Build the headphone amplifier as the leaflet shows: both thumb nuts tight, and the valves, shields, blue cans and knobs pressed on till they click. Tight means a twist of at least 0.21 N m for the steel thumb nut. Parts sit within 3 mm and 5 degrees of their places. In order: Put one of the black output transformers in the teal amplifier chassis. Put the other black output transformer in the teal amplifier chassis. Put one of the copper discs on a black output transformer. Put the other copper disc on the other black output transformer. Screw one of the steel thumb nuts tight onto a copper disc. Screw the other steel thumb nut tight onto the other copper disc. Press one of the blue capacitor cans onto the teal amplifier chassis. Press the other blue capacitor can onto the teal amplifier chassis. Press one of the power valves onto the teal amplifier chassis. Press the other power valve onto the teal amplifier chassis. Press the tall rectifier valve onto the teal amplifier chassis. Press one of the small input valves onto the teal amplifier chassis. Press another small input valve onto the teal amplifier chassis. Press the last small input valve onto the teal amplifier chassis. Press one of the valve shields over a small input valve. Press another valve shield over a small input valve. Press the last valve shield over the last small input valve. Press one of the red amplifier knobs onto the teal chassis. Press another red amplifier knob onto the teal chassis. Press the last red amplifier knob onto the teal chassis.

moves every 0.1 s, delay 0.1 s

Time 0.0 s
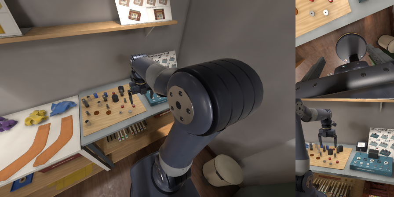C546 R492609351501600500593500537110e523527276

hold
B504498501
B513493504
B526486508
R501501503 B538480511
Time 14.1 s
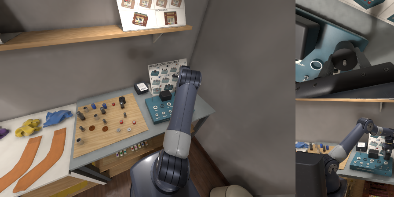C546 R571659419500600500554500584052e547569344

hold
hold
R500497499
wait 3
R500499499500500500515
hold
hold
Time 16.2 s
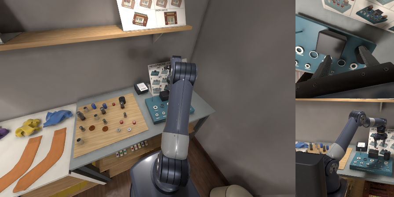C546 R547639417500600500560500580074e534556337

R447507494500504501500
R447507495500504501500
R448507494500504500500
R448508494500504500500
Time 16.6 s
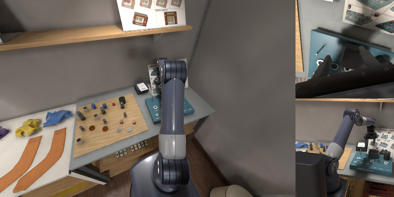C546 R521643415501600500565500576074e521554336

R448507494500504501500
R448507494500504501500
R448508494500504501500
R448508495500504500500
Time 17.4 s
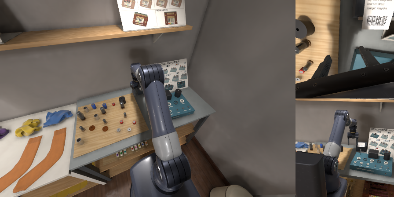C546 R475650410500600499574500567074e500560337

R448508494500504500500
R450508494500504500500
R453509495500504501500
R460510496501504501500
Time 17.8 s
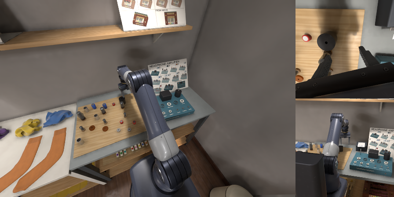C546 R453654408501600499578500563074e488569338

R474513497
R488511498
R496506499
hold
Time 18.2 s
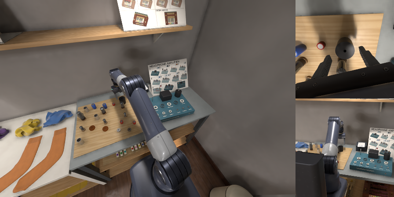C546 R442659407501600500580500560074e483574338

hold
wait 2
R502499500
R503499500
R503499500
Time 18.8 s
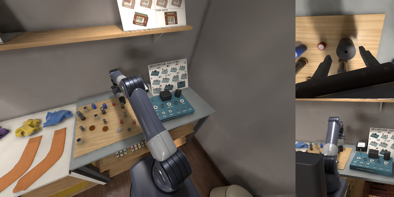C546 R442659408500600500580500560074e484573339

hold
hold
R501500499
R502505499
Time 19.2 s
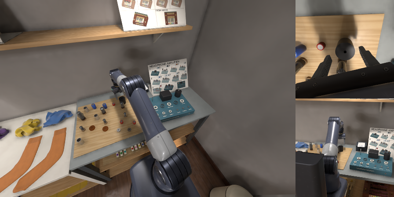C546 R443659408500600500580500560074e484573339

R503512499
R503518499
R502521499
R501519499
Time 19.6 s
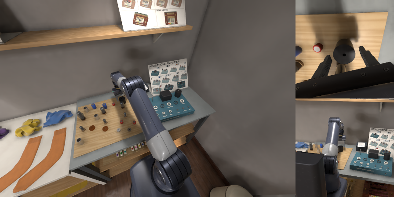C546 R444667408500600500580500560074e483576340

R501514499
R501506499
R501501499
hold
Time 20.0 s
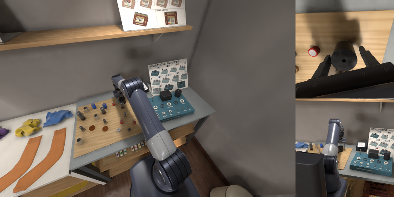C546 R444671407500600500580500560074e483578341

R500499499500500500470
hold
hold
hold
hold
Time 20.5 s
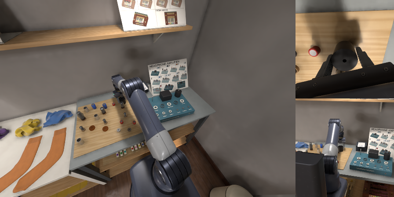C546 R443671407500600500580500560055e483578341

hold
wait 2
R502489500
R502478500
R503462500
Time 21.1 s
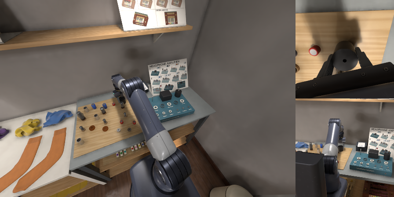C546 R444667407501600500580500560055e483576340

R505452499
R509446499500501500500
R514447498
R520450497
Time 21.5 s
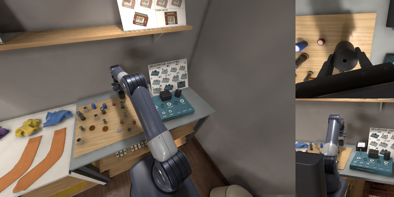C546 R447646407501600500580500560055e487566336

R527451497500501500500
R533456497
R537461496500501500500
R542466495500502500500
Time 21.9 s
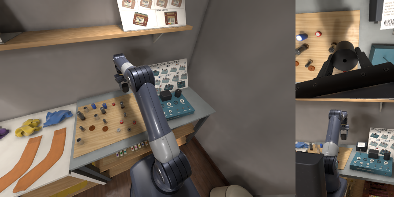C546 R460628406500600500581500559055e496555330

R546471495500502500500
R549476495500502500500
R550480494500502500500
R551484494500502500500
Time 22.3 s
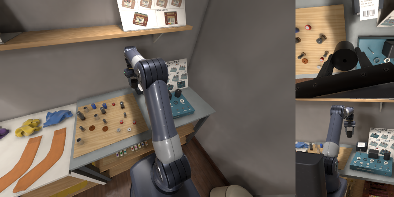C546 R481618404500600500583500556055e507546324

R551489495500502500500
R550499495500502500500
R548509495500502500500
R538519495
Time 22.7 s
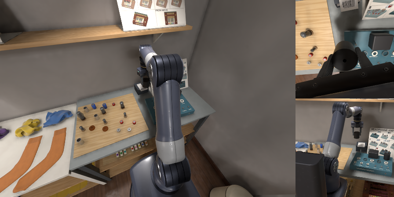C546 R502618402500600500585501553055e516542320

R528528496500501499500
R517534498
R509536498
R504530498
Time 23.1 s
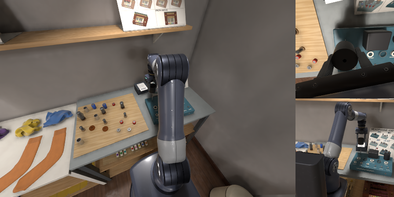C546 R511633401500600499585500553055e519543323

R502519499
R501509499
hold
hold
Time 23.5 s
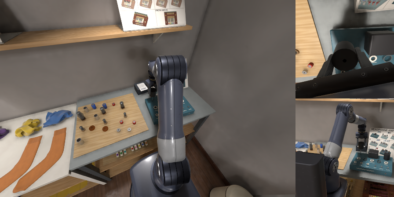C546 R511639401500600500585500553055e519545325

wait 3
R500497498
hold
hold
R500498499
hold
hold
R500498499
R501501499
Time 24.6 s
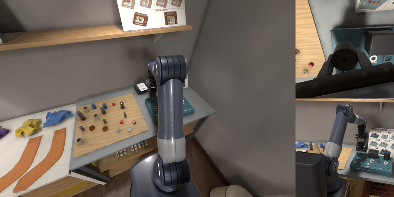C546 R511639400500600500585500553055e519545325

R501503498
R501503498
R500502499
R500503499
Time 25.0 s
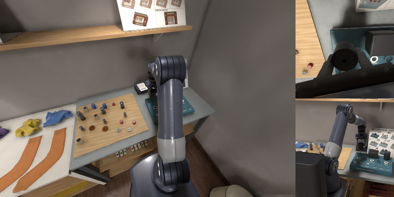C546 R511641400500600499585500553055e519545325

R501503499
R501501499
hold
hold
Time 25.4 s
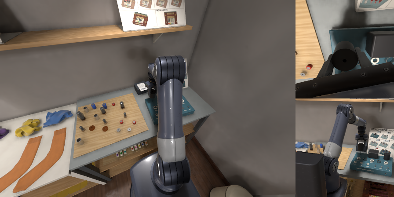C546 R511644400500600499585500553055e519546326

R500504499
R500511499
R500516499
R501518499
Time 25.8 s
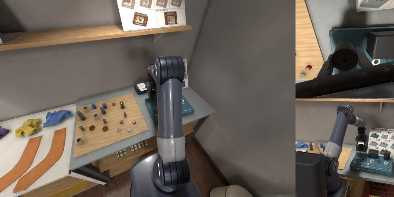C546 R511647400500600500585500553055e519546327

R501519499
R501517499
R500512499
R500509499
